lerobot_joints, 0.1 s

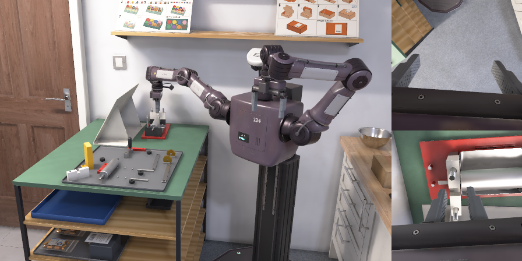R joints 17 116 -89 34 -65 70 73, -15 -825 124, 0 -1 -100, 72 70 0, 29. L joints 8 146 28 111 83 115 -62, 259 164 384, 0 0 -100, 0 100 0, 110. Torso joints 632. Base. Camera 1413 961 779, -66 -67 -33, -72 70 2
{"right_j1.pos": 17.5, "right_j2.pos": 115.9, "right_j3.pos": -88.8, "right_j4.pos": 34.4, "right_j5.pos": -65.0, "right_j6.pos": 69.7, "right_j7.pos": 72.6, "right_grip.pos": 27, "left_j1.pos": 7.8, "left_j2.pos": 146.5, "left_j3.pos": 28.5, "left_j4.pos": 111.3, "left_j5.pos": 82.7, "left_j6.pos": 114.7, "left_j7.pos": -61.7, "left_grip.pos": 100, "t1.pos": 632.2, "forward.pos": 0.0, "left.pos": 0.0, "turn_left.pos": 0.0}

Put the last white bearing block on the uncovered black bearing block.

{"right_j1.pos": 15.8, "right_j2.pos": 122.5, "right_j3.pos": -83.7, "right_j4.pos": 42.3, "right_j5.pos": -67.3, "right_j6.pos": 67.2, "right_j7.pos": 66.7, "right_grip.pos": 27, "left_j1.pos": 7.8, "left_j2.pos": 146.4, "left_j3.pos": 28.4, "left_j4.pos": 111.4, "left_j5.pos": 82.7, "left_j6.pos": 114.7, "left_j7.pos": -61.8, "left_grip.pos": 100, "t1.pos": 632.2, "forward.pos": 0.0, "left.pos": 0.1, "turn_left.pos": 0.0}
